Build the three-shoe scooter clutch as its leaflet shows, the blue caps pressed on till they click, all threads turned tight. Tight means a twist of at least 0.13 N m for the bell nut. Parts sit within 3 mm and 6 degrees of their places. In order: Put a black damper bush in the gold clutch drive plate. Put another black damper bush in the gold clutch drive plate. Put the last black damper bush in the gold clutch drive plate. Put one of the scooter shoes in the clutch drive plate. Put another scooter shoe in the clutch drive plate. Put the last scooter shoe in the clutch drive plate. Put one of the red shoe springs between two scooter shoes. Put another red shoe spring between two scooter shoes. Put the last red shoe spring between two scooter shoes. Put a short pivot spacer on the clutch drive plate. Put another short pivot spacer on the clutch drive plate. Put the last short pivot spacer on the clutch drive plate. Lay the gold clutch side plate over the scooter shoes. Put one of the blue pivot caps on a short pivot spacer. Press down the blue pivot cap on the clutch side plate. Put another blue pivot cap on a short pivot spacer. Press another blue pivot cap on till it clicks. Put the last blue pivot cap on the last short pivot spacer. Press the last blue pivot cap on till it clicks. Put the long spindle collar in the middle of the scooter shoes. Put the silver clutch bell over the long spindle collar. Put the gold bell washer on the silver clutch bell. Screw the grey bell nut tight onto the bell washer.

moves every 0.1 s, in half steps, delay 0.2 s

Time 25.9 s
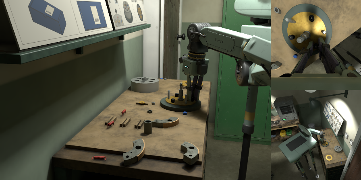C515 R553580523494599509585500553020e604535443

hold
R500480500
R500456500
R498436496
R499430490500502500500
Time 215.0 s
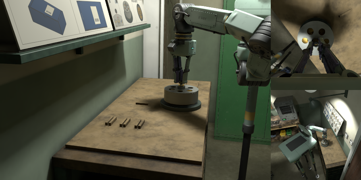C515 R543563526499600499427500568016e592518452

R500502500500548500500
R500502500500596500500
R500502500500618500500e459558489
R500502500500622500500e478532494
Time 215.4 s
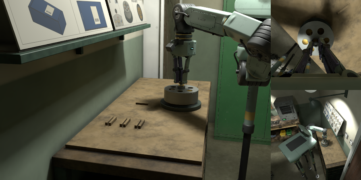C515 R543564526499600499452500588016e588524450

R500502500500620500500e494512498
R500502500500624500500e498508498
R500502500500624500500e496506502
R500502502500622500500e496506500
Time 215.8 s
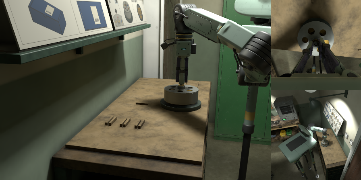C515 R543564526499600500535500594016e585528449

R500502502500618500500e498502500
R500502502500622500500e502498500
R500502502500622500500e504492502
R500502502500620500500e504492502
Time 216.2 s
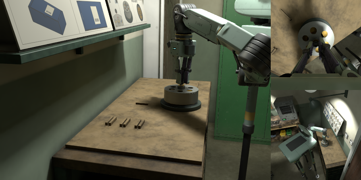C515 R543564526499600501594500533016e585529449

R502502502500618500500e502494502
R502502502500620500500e498498502
R502502502500622500500e496500502
R502502502500622500500e496502502
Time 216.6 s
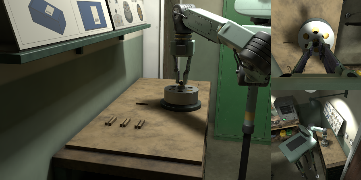C515 R543564526500600501587500451016e585528449

R502502502500622500500e496502502
R502502502500620500500e494502504
R502502502500624500500e496500502
R502502502500620500500e498498502
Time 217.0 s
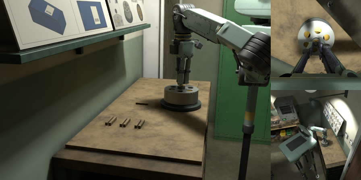C515 R543564526500600500518500402016e584528450

R502502500498620500500e482518501
R502502500498614500500e472532500
R502502500500572498500
R502502500500530500500
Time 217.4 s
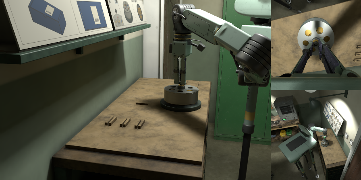C515 R543564526500600500438500421016e581531450

Re502498500
hold
hold
R502502500500498498510
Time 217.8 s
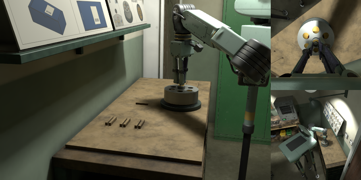C515 R543564526500600500428500430016e580532450

R502502500500498498508
hold
hold
R500500500500492500500
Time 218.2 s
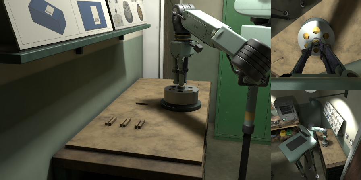C515 R543564526501600500429500430024e580532450

R500500500500452500500
R500500498500408500500e548442505
R500500498500384500500
R500500500500378500500e549440512
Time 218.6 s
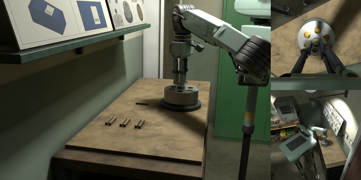C515 R543564526501600500455500411024e585527450

R500500500500380500500e528468508
R500500500500378500500e514488501
R500500500500380500500e500506496
R500500500500378500500e498506496
